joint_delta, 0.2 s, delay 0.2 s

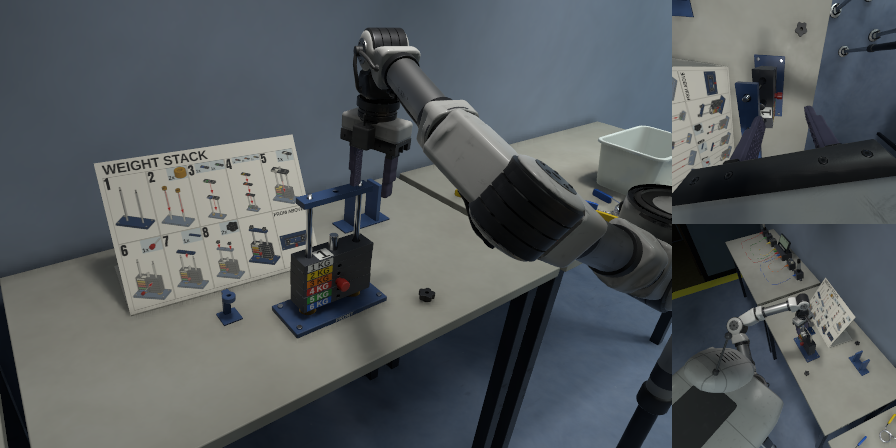R joints -61 116 71 100 61 102 56, 689 34 289, 1 0 -100, -98 20 -1, 56. Torso joints 620. Base. Camera 396 773 652, 38 -79 -49, -89 -45 4

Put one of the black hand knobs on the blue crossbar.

R468458495674512434108500 B500500500
